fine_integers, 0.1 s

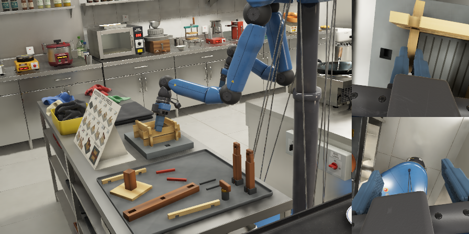R 325 -302 160, 24 -8 -97, -32 -95 0, 94. L 545 240 99, 13 40 -91, 68 -70 -21, 11. Base. Camera -118 1855 719, 32 -90 -31, -95 -31 -7
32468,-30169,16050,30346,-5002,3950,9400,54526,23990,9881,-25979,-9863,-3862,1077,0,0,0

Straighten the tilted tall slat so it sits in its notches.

32459,-30163,16054,30342,-5002,3953,9400,54383,24175,9770,-26616,-10376,-4436,0,-7,14,1
